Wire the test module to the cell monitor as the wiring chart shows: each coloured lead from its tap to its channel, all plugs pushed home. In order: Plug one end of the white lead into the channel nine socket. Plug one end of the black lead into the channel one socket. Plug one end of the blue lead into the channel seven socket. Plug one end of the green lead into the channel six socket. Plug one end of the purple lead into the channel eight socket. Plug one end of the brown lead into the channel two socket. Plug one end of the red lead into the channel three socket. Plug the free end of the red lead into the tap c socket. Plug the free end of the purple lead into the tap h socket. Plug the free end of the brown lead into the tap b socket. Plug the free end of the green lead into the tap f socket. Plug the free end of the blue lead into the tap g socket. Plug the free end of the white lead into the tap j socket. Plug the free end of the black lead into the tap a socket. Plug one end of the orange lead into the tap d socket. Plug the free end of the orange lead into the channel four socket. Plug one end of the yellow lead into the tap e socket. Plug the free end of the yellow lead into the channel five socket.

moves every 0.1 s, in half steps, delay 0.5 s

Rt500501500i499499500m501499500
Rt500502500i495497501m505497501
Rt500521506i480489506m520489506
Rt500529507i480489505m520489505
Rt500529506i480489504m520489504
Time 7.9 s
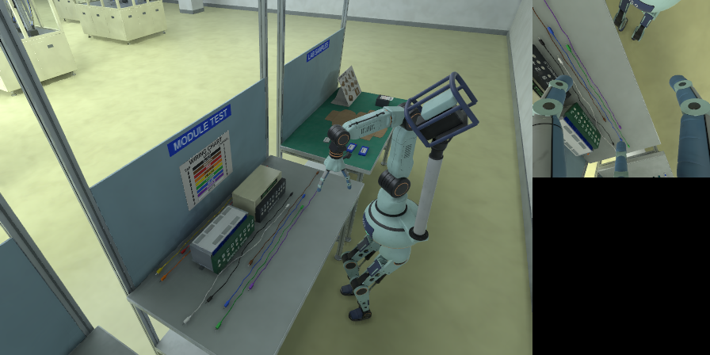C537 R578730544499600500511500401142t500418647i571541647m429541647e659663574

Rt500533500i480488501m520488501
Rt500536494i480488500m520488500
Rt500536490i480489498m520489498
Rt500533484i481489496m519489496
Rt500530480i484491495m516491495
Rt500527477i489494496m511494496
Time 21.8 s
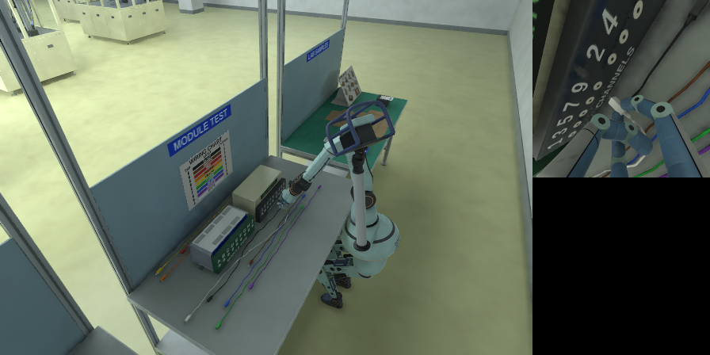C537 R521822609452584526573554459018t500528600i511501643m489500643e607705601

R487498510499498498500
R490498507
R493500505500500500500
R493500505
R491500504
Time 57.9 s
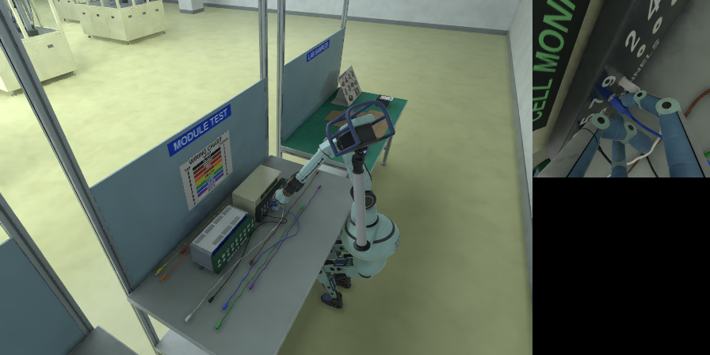C537 R512820605453584527573554459029t500528602i520499641m481505644e601707600

Ri496499502m502501502
Rm501501501
R502502499
hold
R499500498
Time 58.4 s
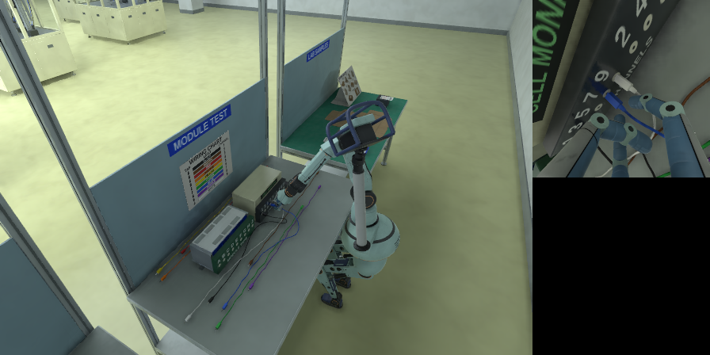C537 R514820604453584527573555459029t500528602i518509645m483508645e602706599

hold
R500500500
hold
Ri490494499m509495499
hold
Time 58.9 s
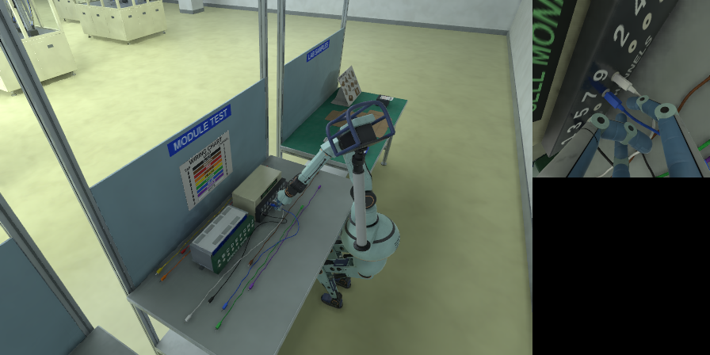C537 R514821604453584527573555459026t500528602i515509647m485509646e602706599

Rm508495499
Ri495497498m506497499
Ri492497496m509495497
Ri489496494m513494495
Rt500500498i486495492m514493493
Ri483494490m516493491
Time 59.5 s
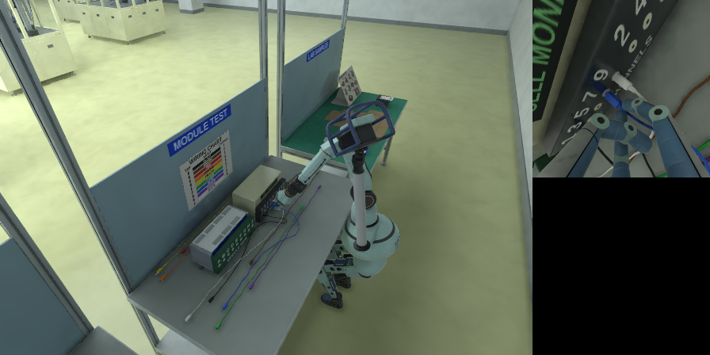C537 R514821604453584527573555459017t500528602i509505647m490505646e602706599

Ri481495489m516493490
Ri480496489m516495490
hold
hold
R491500504
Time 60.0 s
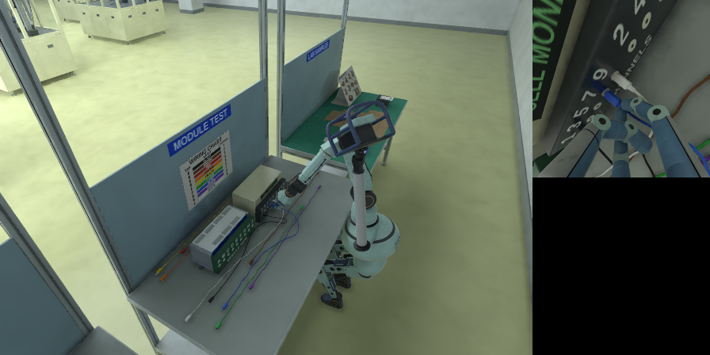C537 R514821604453584527573555459014t500528601i509503647m493503647e603706599

R486500508
R484498509
R481498511
R481498511
R479500511i496496498m504496497
Ri496493497m506494496
R485504506i494488495m508490493
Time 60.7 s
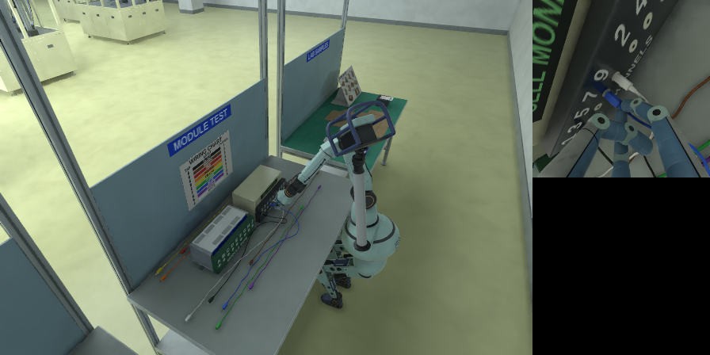C537 R513821604453584527573554458015t500528600i508504647m492504647e602707599

R495504502i492484493m510485491
R501504497t500500501i492481492m510483491
R501502497t500500502i492482492m510484492
hold
hold
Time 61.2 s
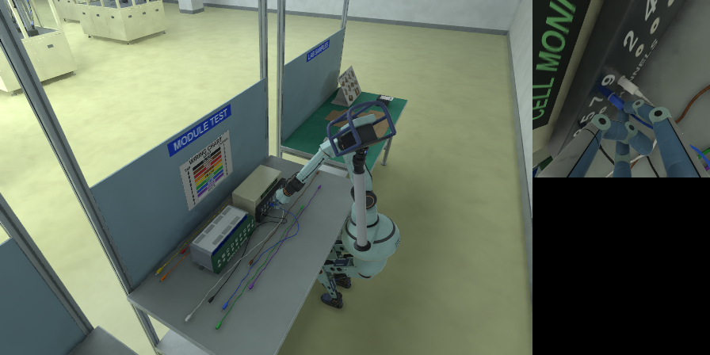C537 R511820605453584527573554458018t500528600i507508647m492508647e601707599

hold
Rt500500498i508505500m491505501
Rm492505500
Ri508504500
Ri509503499m490505501
